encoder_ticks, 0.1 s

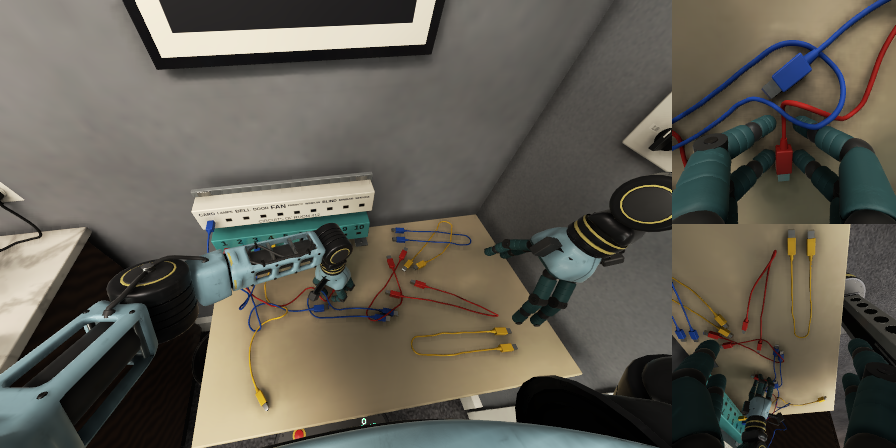R joints 61 119 -70 135 110 -70 -156, 282 -372 1021, 5 26 -97, -98 19 0, 112, tips 18 -66 131, 19 66 131, -19 66 131, -19 -66 131. L joints 61 1 -95 67 65 -74 -61, 426 -58 795, 0 0 -100, 68 74 0, 14, tips 18 15 131, 19 -15 131, -19 -16 131, -19 16 131. Torso joints 754. Base. Camera 128 -15 1449, 63 -11 -77, -17 -99 0
2745,3403,1250,3583,3298,1254,274,112,18,-66,131,19,66,131,-19,66,131,-19,-66,131,2746,2055,962,2814,2788,1201,1354,14,18,15,131,19,-15,131,-19,-16,131,-19,16,131,754,0,0,2048

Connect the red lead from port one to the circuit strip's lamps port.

2745,3402,1250,3582,3298,1253,275,112,18,-66,131,19,66,131,-19,66,132,-19,-66,131,2746,2054,962,2812,2788,1202,1352,6,18,11,131,19,-10,131,-19,-12,131,-19,12,131,754,0,0,2048
